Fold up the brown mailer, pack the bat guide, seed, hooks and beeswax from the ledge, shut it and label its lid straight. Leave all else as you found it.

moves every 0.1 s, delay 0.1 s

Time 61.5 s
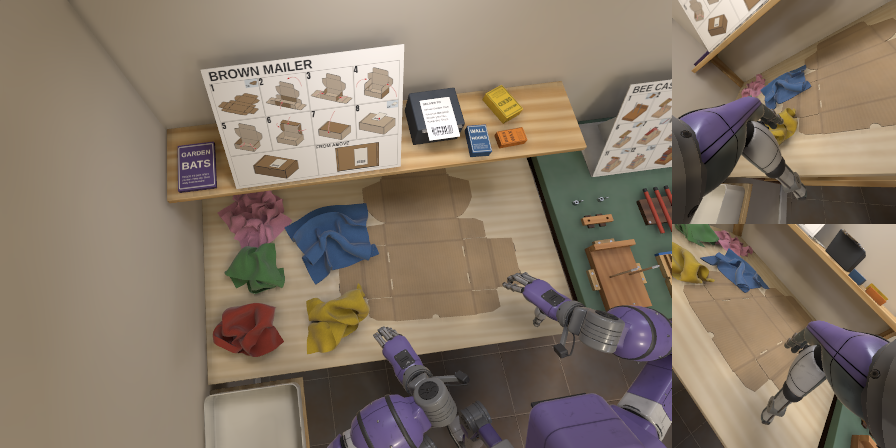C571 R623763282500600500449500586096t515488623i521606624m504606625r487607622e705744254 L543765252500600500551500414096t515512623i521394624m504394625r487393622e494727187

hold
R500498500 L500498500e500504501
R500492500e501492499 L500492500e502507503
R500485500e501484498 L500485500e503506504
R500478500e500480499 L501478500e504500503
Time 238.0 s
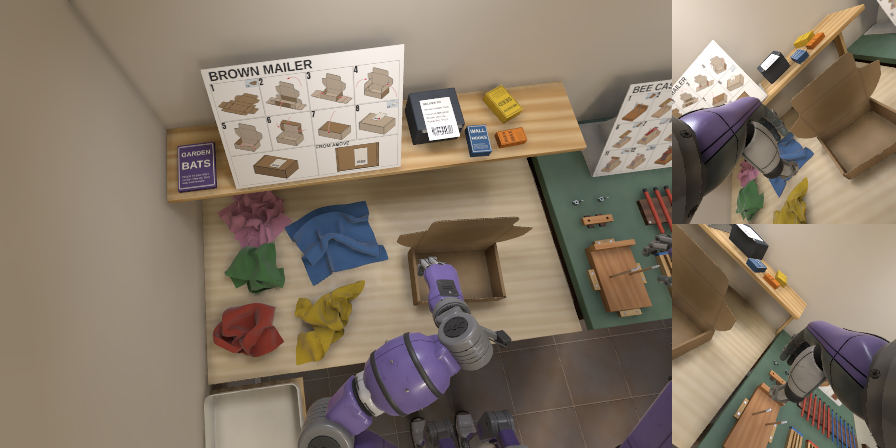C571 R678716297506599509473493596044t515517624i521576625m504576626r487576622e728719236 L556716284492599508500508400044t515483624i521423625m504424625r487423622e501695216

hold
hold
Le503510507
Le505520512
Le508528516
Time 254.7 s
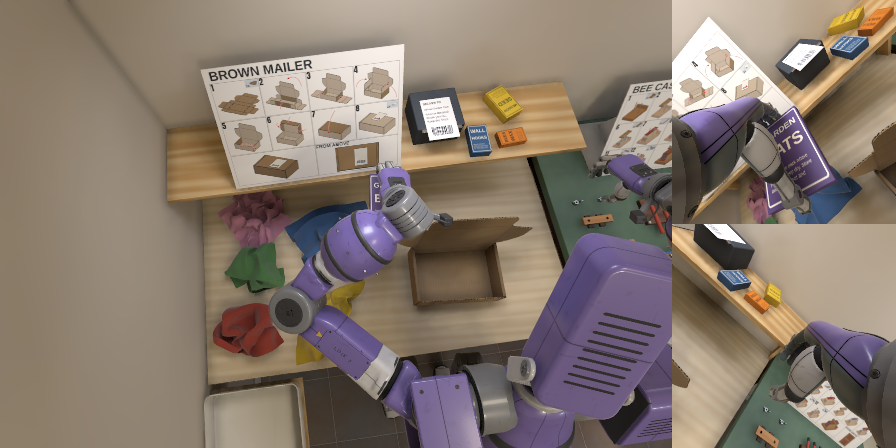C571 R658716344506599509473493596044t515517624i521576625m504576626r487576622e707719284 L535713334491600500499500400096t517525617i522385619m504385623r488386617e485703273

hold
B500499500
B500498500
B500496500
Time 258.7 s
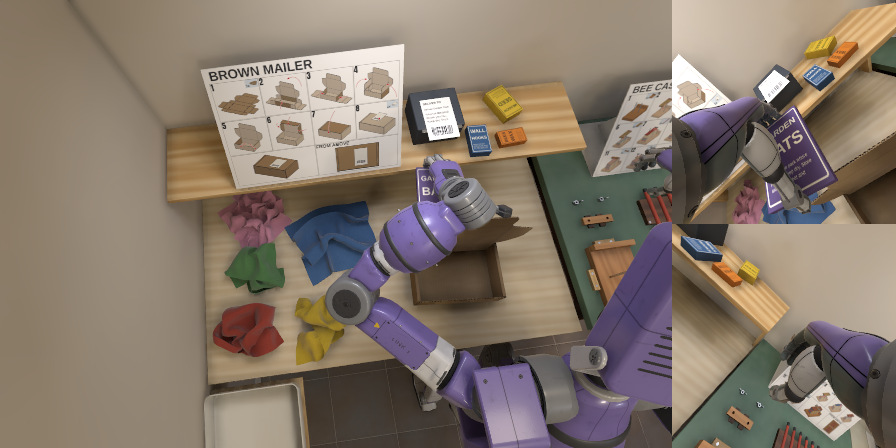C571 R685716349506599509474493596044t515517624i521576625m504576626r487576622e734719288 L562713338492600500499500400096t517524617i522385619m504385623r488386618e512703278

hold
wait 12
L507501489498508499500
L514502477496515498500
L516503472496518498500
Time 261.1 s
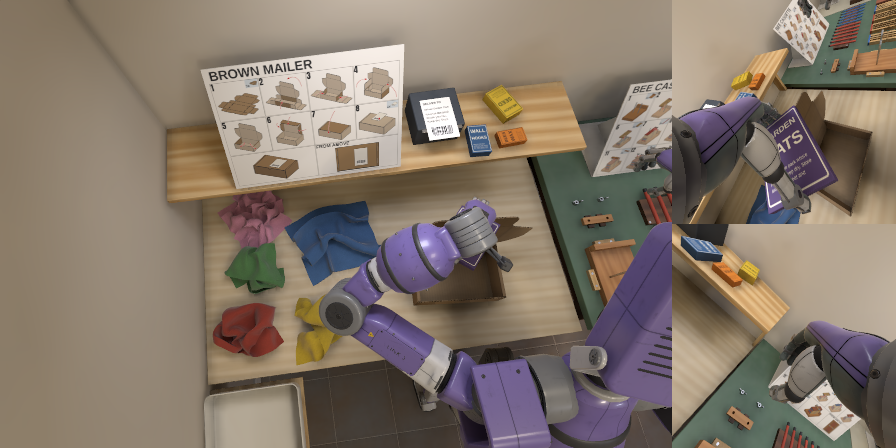C571 R685716349506599509474493596044t515517624i521576625m504576626r487576622e734719288 L579716312496599489440489421096t517524617i522385619m504385623r488386618e509707273

L514509478495518497500
L513516482497518498500
L512524486500518498500e497515494
L509536492503518498500e494521487
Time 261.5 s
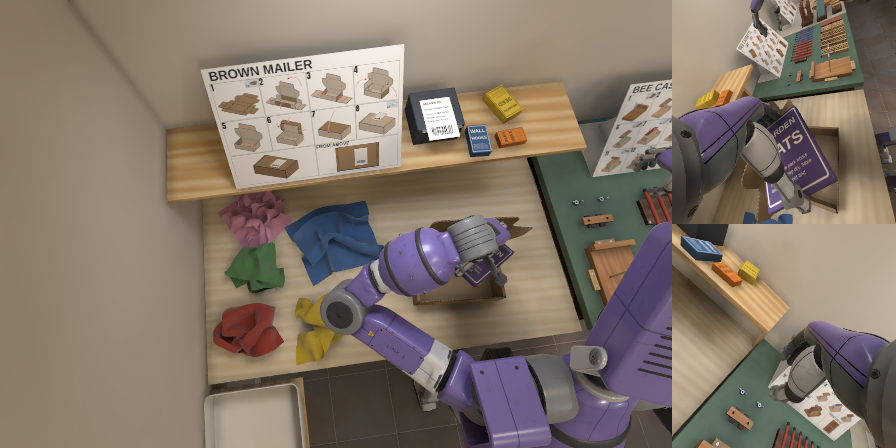C571 R685716349506599509474493596044t515517624i521576625m504576626r487576622e734719288 L585721303496599485420488441096t517524617i522385619m504385623r488386618e510711274

L506546497505518498500
L505553501507518498500
L505553504507517498500
L505554504507517498500
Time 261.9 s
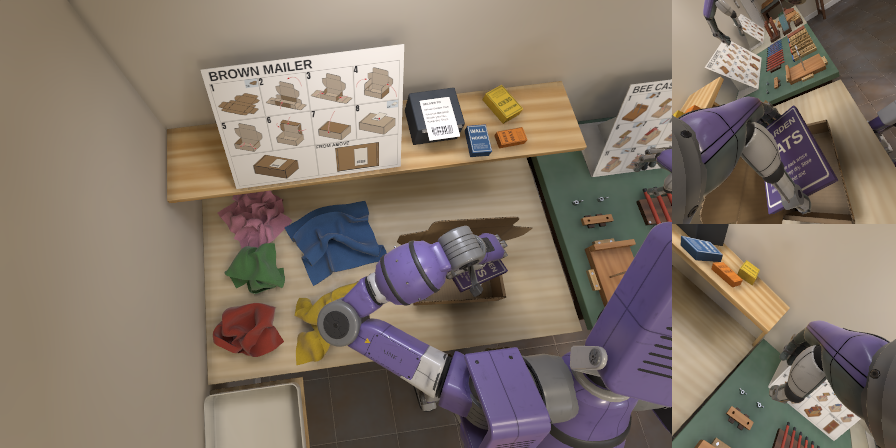C571 R685716349506599509473493596044t515517624i521576625m504576626r487576622e735719288 L587738302496600493409493460096t517524617i522385619m504385623r488386618e508722267

L504555504507517498500
L503554503508518498500
L503554503507517499500
L502554504505511499500
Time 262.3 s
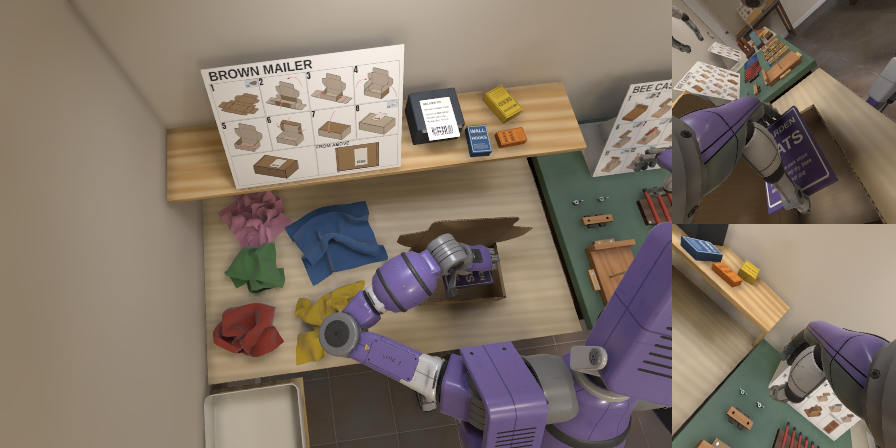C571 R685716349506599509473493596044t515517624i521576625m504576626r487576622e735719288 L589764304499600505401500488096t517524617i522385619m504385623r488386618e508733260

L502555504e504517490
L500554503501501500500
L500552501
L500541500
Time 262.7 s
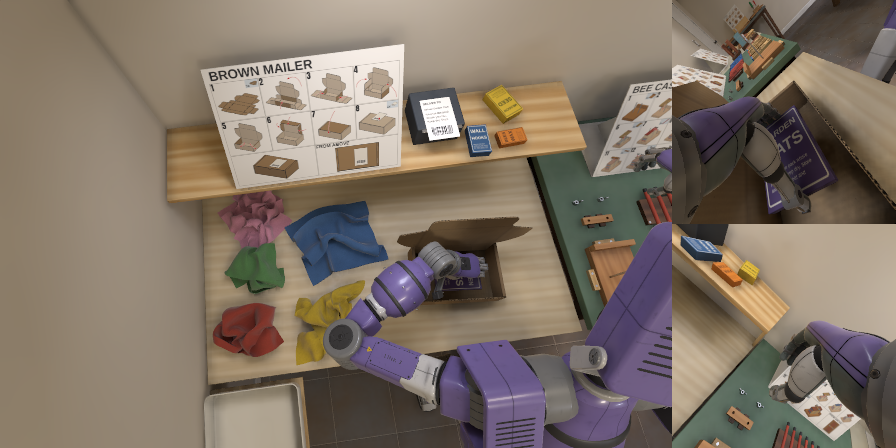C571 R685716349506599509474493596044t515517624i521576625m504576626r487576622e734719288 L590788306500600508400500495096t517524617i522385619m504385623r488386618e510741256

L500531500
L500520500
L500512500
L500505500
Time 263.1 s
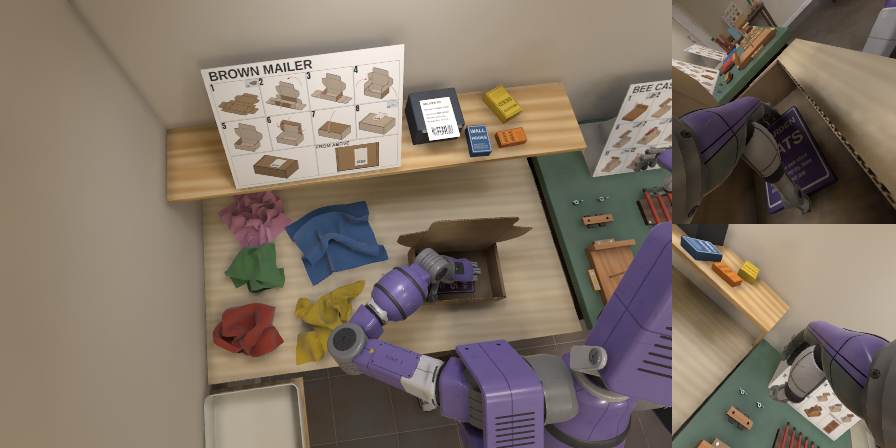C571 R685716349506599509474493596044t515517624i521576625m504576626r487576622e734719288 L590800306500600509400500495096t517524617i522385619m504385623r488386618e512746253

L499504500t497495503i500511504m501512503r500505502
Lt498499500i500504501m500504501r500502501
Lt499500500i500499500m500499500r500499500
Lt499499500i500498499m500498499r500498499
Lt499501499i500498499m500498499r500498498
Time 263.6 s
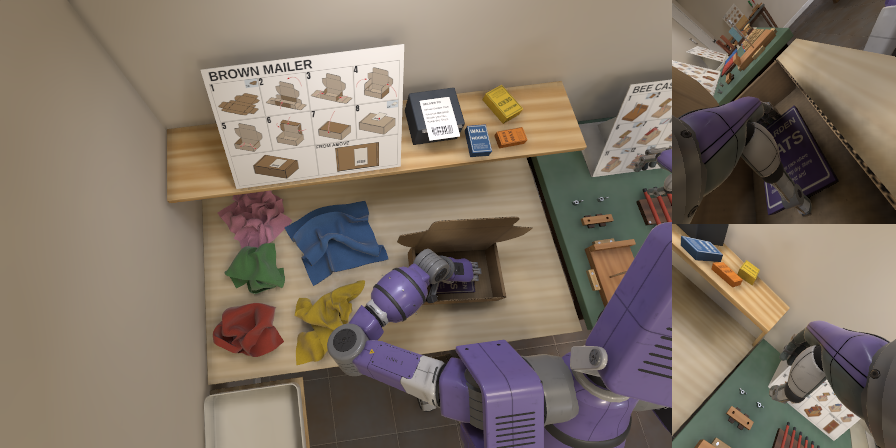C571 R685716348506599510474492596044t515517624i521576625m504576626r487576622e734719288 L590800306501600509400502495096t517526616i522384618m504384622r488384617e512746253

Lt501502498i500499498m500498498r500498498
Lt502506496i500495496m500494495r500494495
Lt496507494i499492493m500491491r500492494
Lt497505495i499494495m500492491r499494495
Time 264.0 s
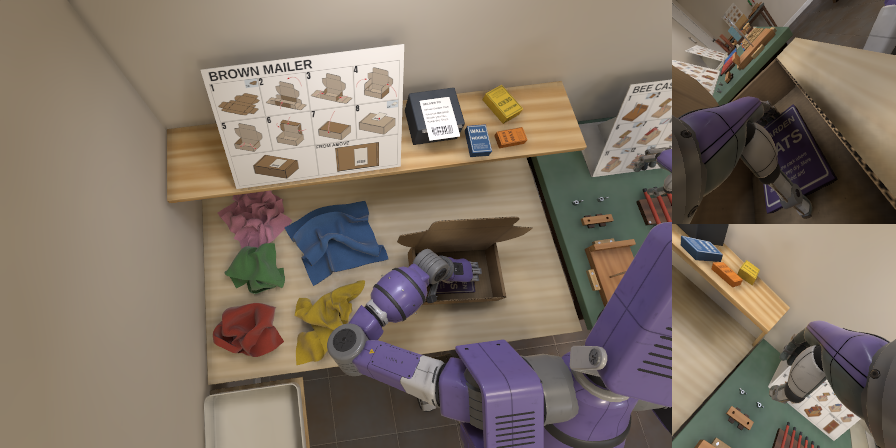C571 R685716349506599509474493596044t515517624i521576625m504576626r487576622e734719288 L590801306501600509400501494096t517528615i522382616m504382620r488382615e512747253

Lt498500499i499498498m500497495
L500499500t501497502i500501501m500501500
hold
hold
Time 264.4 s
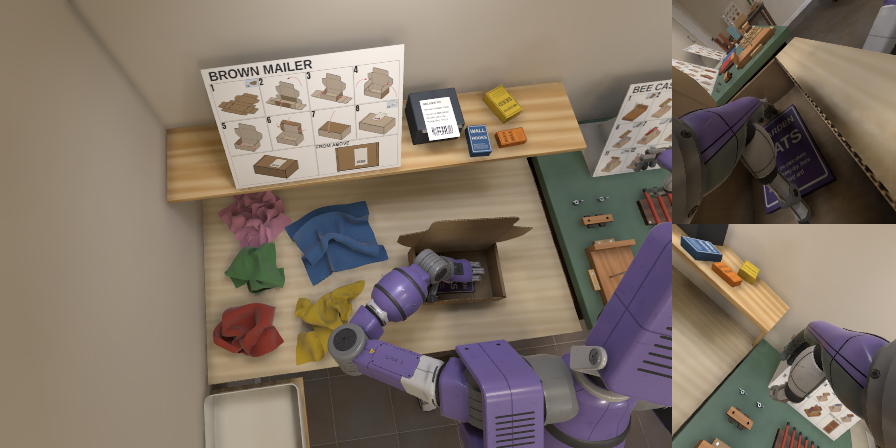C571 R685716349506599509474493596044t515517624i521576625m504576626r487576622e734719288 L590801306500600509400501495096t515531611i521376612m504375613r487375609e513747253

L500500500
hold
L500497500
L500484500
L500469500t500498501i500502502m500502502r500503502
L501458496t500493505i500508506m500508506r500509506
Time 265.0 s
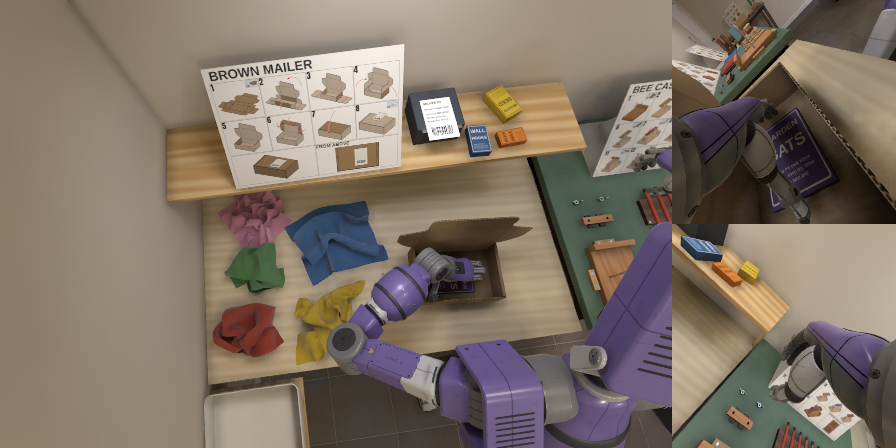C571 R685716349506599509473493596044t515517624i521576625m504576626r487576622e734719288 L590796306500600509400501494096t516531612i521376612m504376613r487375609e512746253

L501450492t500489507i500512508m500512508r500512509
L501448491i500513508m500512508r500511508
L502446492499499500500t500494504i500512507m500512507r500512507
L505447494498497500500t500496502i500510505m500511504r500513504
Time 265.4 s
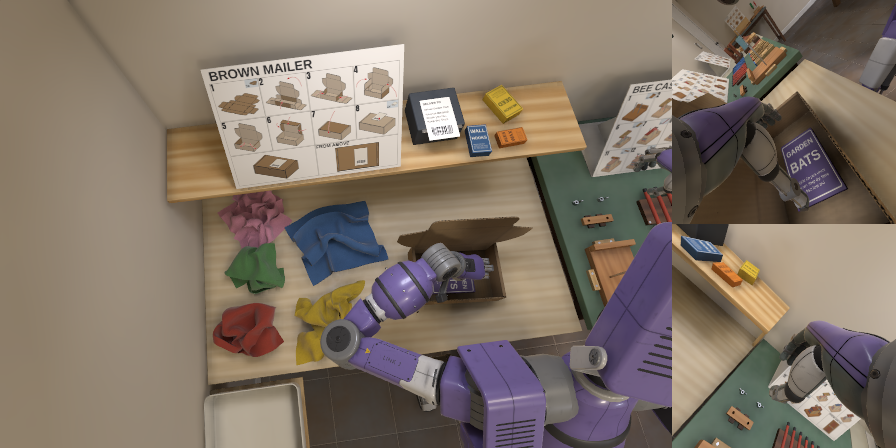C571 R685716349506599509474493596044t515517624i521576625m504576626r487576622e734719288 L590775303500600509400500494096t515520619i521389621m504388622r487387619e509739255

L507446496497495499500t500496502i500511503m500512502r500513502
L509447497496493499500t500493503i500510501m500511500r500511500e503481523
L509447498496493499500t500489504i500509500m500512500r500511500
L509446499496493499500t500489503i500506500m500505500r500505500
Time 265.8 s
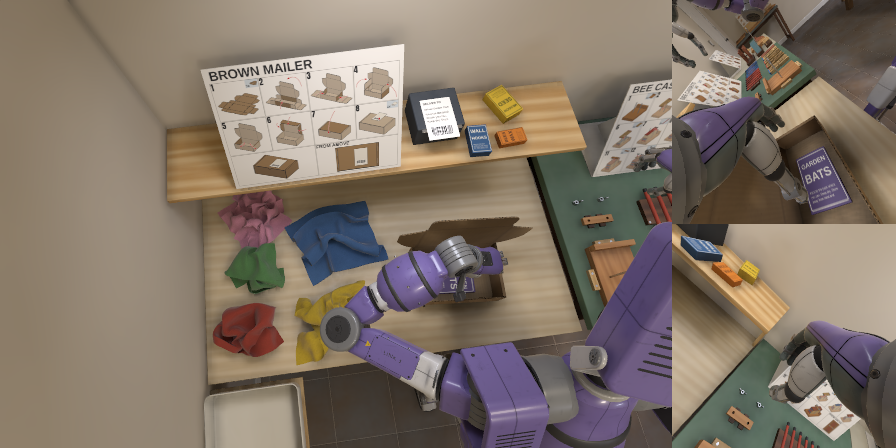C571 R685716349506599509474493596044t515517624i521576625m504576626r487576622e734719288 L593752301500600505401501486096t515514622i521403625m504403625r488403622e509731263

L509446499496493499500t500491501i500507500m500506500r500505500
L510446499497493499500t500492500r500503500
L510447500497494499500
L513453510498494499500t500493500
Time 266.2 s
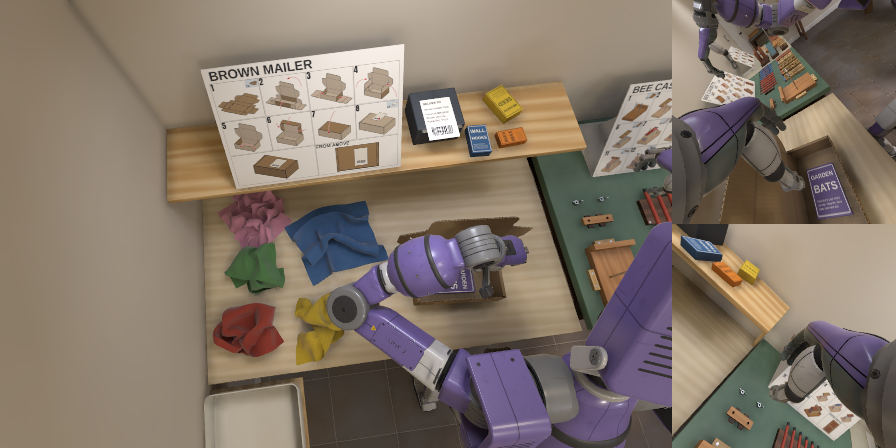C571 R685716349506599509474493596044t515517624i521576625m504576626r487576622e735719288 L597729300501600501403501476076t516502624i521411625m504410625r488410622e513722276

L517461522500493500500t500496500i500502500m500501500
L520476535503494500500t500491501i500505501m500503500
L521489544506495500500t499498500i500500501m500501500
L521497549507495500500i500498500
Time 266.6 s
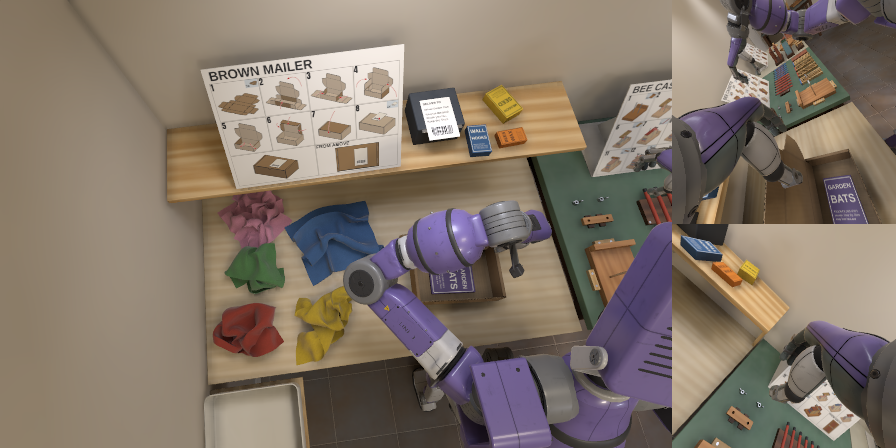C571 R685716349506599509474493596044t515517624i521576625m504576626r487576622e735719288 L603715309501600501405501468069t516496624i521413625m504411625r488410622e522711288

L520499549508495500500
L520500550508496500500t500501500e522495516
L520500550508496499500e521494514
L518500551508496499500
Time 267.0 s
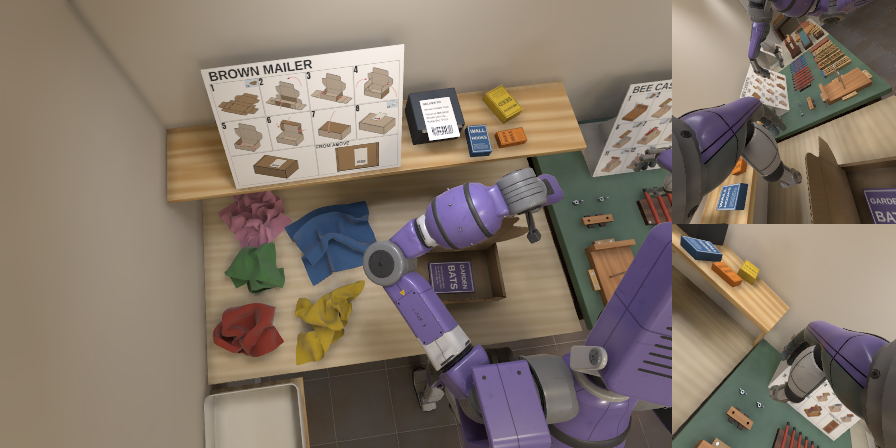C571 R685716349506599509474493596044t515517624i521576625m504576626r487576622e734719288 L613714333500599511408505462069t515495624i521411625m504412625r488410622e532709297

L514501552508496500500
L508502553508496500500
L503503554508495500500
L499503555509495500500
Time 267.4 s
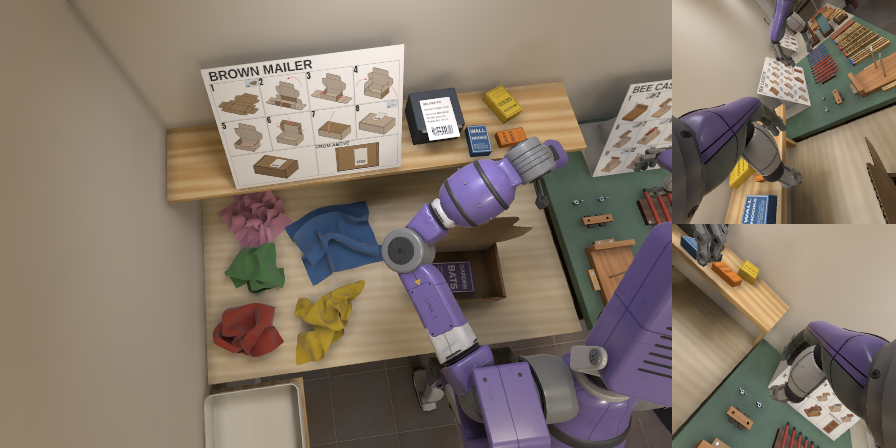C571 R685716349506599509474493596044t515517624i521576625m504576626r487576622e734719288 L618714355500598521410509457069t515495624i521411625m504412625r488410622e542707302

L497503555509496500500
L496504555508496500500
L496504554508496500500
L496504555508496500500
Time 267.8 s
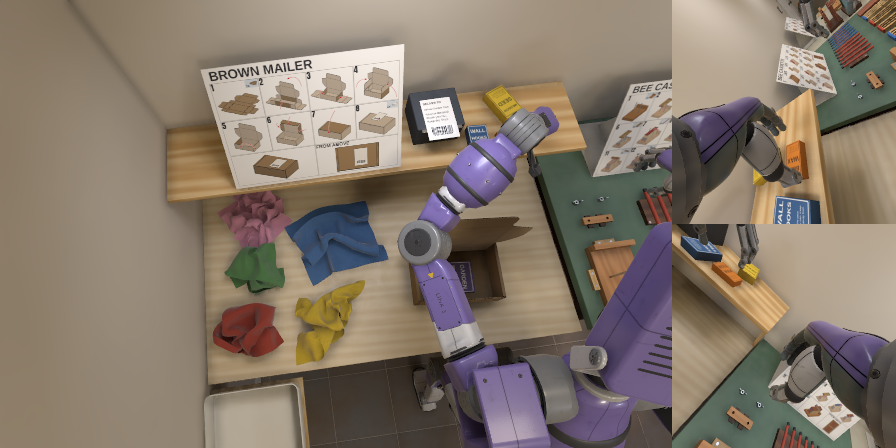C571 R685716349506599509474493596044t515517624i521576625m504576626r487576622e734719288 L617715378498595530413513452069t515495624i521411625m504412625r488410622e551706306

L495503554508495500500
L496503550508496500500
L496503546508496501500
L497503535506497501500
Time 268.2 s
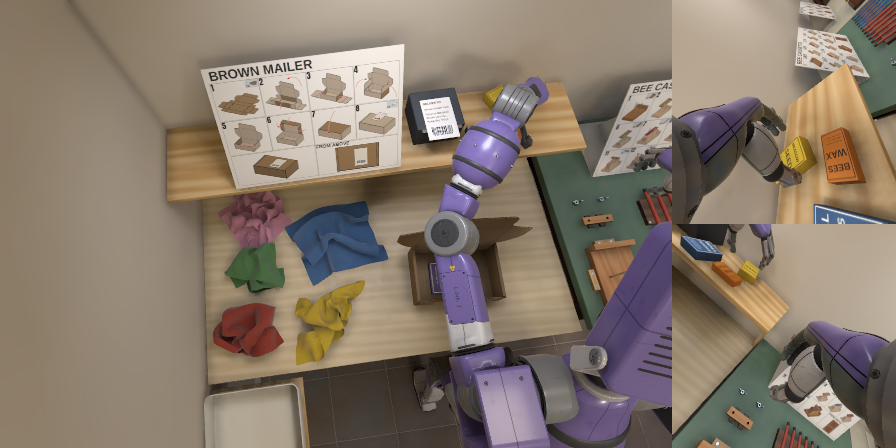C571 R685716349506599509474493596044t515517624i521576625m504576626r487576622e734719288 L616716398497593538416518449069t515495624i521411625m504412625r488410622e564702309

L498502518
hold
hold
hold
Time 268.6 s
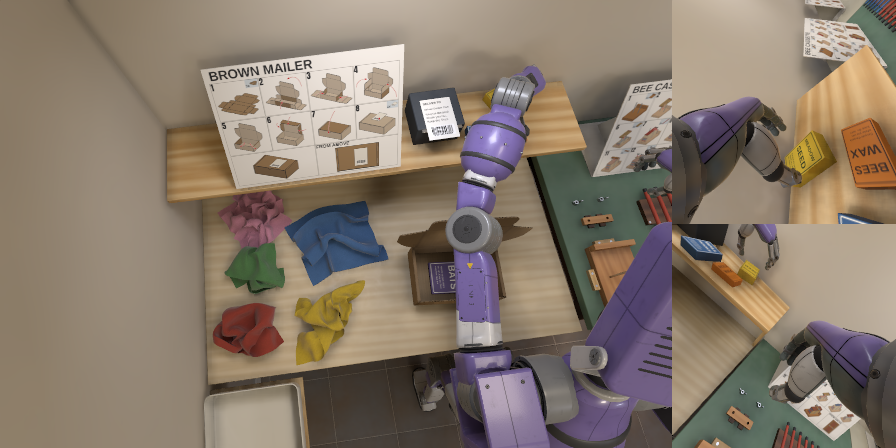C571 R685716349506599509473493596044t515517624i521576625m504576626r487576622e734719288 L615716407495591542417519448069t515495624i521411625m504412625r488410622e574697309

hold
hold
L499501501
hold
hold
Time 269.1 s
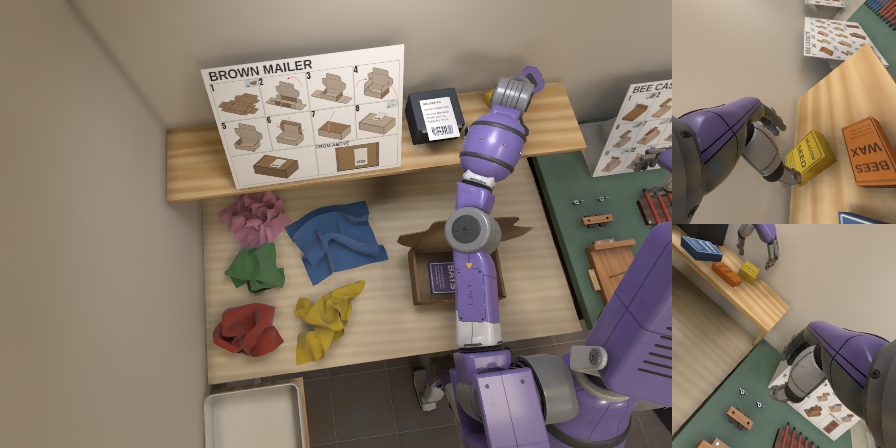C571 R685716349506599509474493596044t515517624i521576625m504576626r487576622e734719288 L615716407495590542417520448069t515495624i521411625m504412625r488410622e574698309

hold
L501507501
L502515502
L501520502
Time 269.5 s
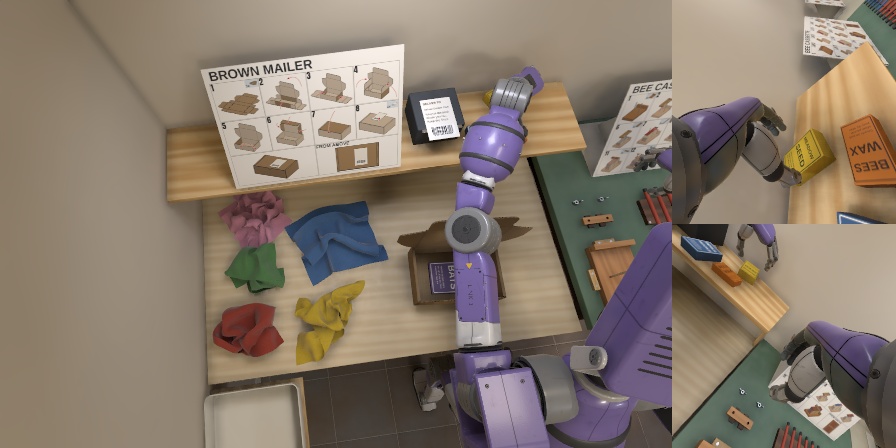C571 R685716349506599509474493596044t515517624i521576625m504576626r487576622e734719288 L615717407495590542417520448069t515495624i521411625m504412625r488410622e574698309

L500519501501501500500
L500519500
L500518500
L500512500
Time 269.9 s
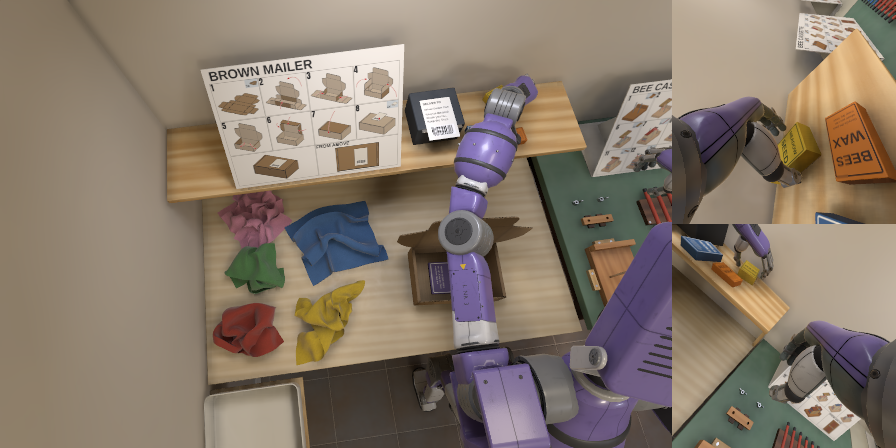C571 R685716349506599509473493596044t515517624i521576625m504576626r487576622e734719288 L615727408495590543416520449069t515495624i521411625m504412625r488410622e572704310

hold
hold
Lt502497500i500503500m500503500r500503500
Lt502495500i500506500m500505500r500505500
Lt502494500r500505500
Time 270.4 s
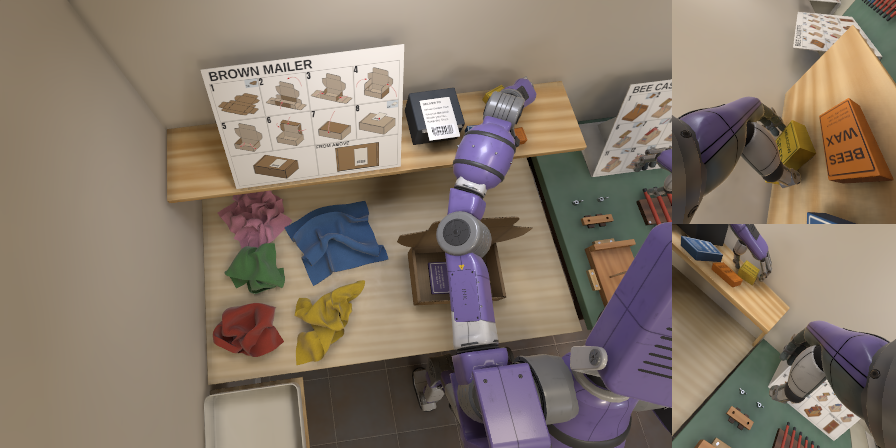C571 R685716348506599510474492596044t515517624i521576625m504576626r487576622e734719288 L615728408495590543416520449067t513495624i521413625m504413625r488412622e572706310

Lt502494500i500505500m500505500r500505500
Lt502494500i500505500m500505500r500505500
Lt502494500i500505500m500505500r500505500
Li500505500m499505500r500505500
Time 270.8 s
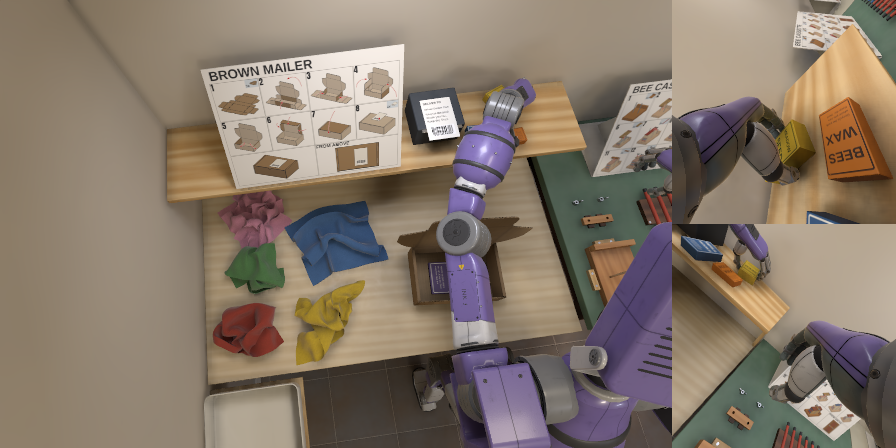C571 R685716349506599509474493596044t515517624i521576625m504576626r487576622e734719288 L615728408495590543416520449056t513490624i521420625m505419625r488418622e572706310

Lt502499500i500505500m499499500r500505500
Lt502496500i500501500m500501500r500505500
Lt502488500i500504500m500502500
Lt502480498i500509499m500505499
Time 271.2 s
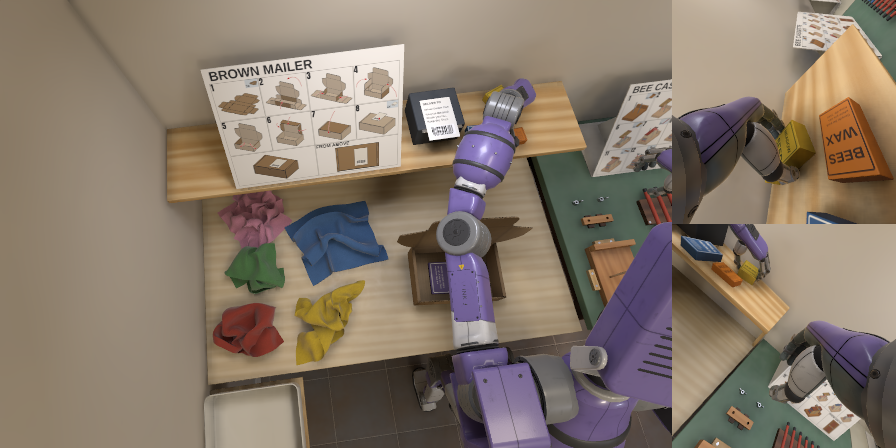C571 R685716349506599509474493596044t515517624i521576625m504576626r487576622e734719288 L615728408495590543416520449054t514490624i521422625m504420625r488424622e572706310

Lt503478498i500511499m500506499
L500501501t503478497i499512498m500508499r500504499
L500497501i499513498
L501491500
L501479496t501478497i500512498
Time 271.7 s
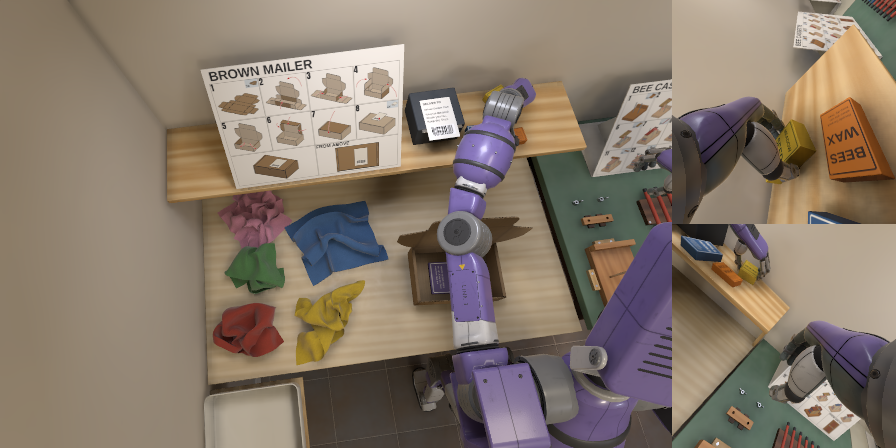C571 R685716349506599509474493596044t515517624i521576625m504576626r487576622e734719288 L615728408495590543416520449050t515487624i521422625m504421625r487426621e572705310

L500470493e494483500
L500479495
L500492498
Lt499478496
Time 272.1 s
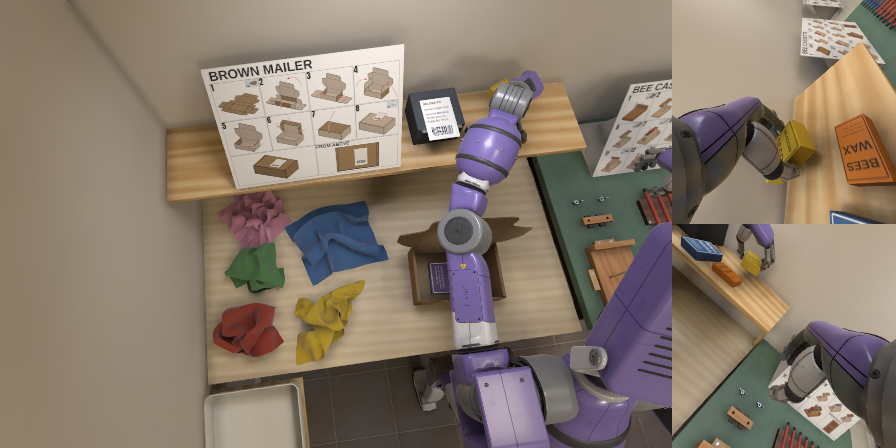C571 R685716348506599510474492596044t515517624i521576625m504576626r487576622e734719288 L615719406495590543416520449050t515487625i521423625m504422625r487426621e570700310

L500499500
hold
hold
hold
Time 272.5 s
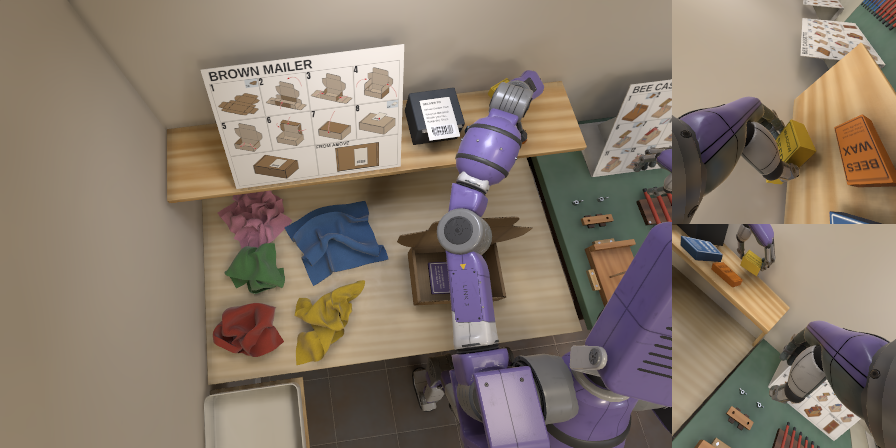C571 R685716349506599509474493596044t515517624i521576625m504576626r487576622e734719288 L616719406495590543416520449050t515487624i521423625m504421626r487426621e570700309

L500499499
Lt498478496
hold
L500500500
hold
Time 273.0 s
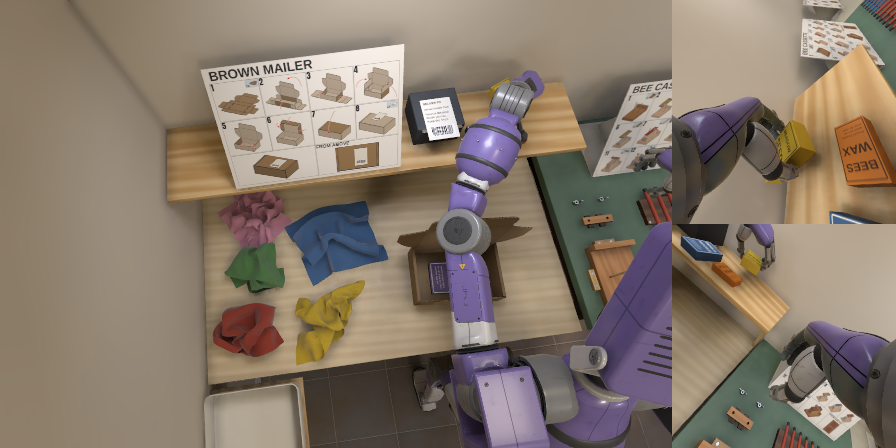C571 R685716349506599509473493596044t515517624i521576625m504576626r487576622e734719288 L616718406495590543416520449050t513487624i521423625m504421626r487426621e570700309

L501499492
L503497477
L504497464499501500500
L505497456
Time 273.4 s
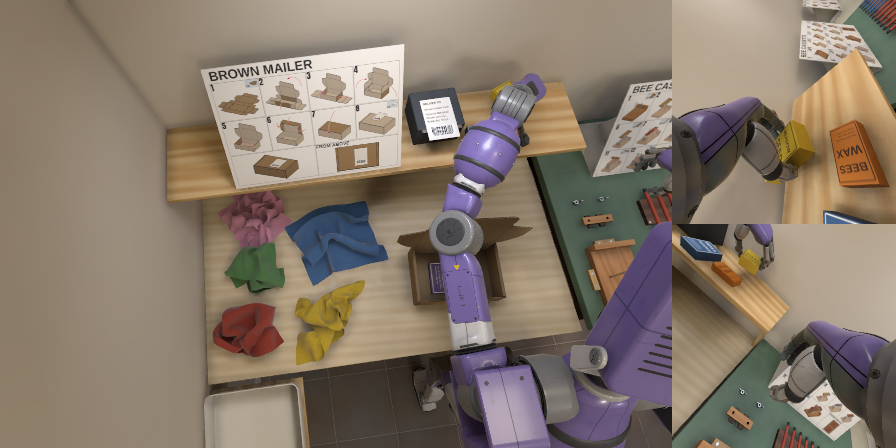C571 R685716349506599509473493596044t515517624i521576625m504576626r487576622e734719288 L616718401495590543416520449050t513487624i521423625m504421626r487425621e564703309

L507498449
L507497446
L507496445499501500500e472505490
L507496444e477502491
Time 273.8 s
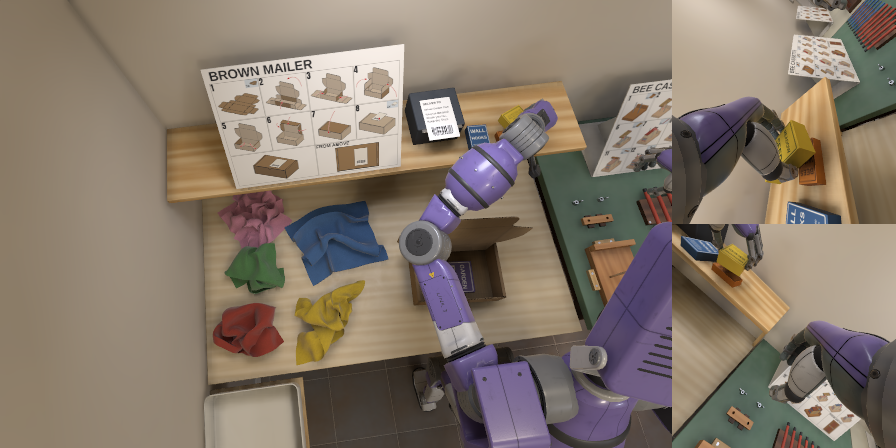C571 R685716349506599509473493596044t515517624i521576625m504576626r487576622e734719288 L619717384495590543416520449050t513487624i521423625m504421626r487425621e550709305

L507496444499501500500e481501492
L504496444498502500500e482500492
L500497446497502500500
L495497446493504499500
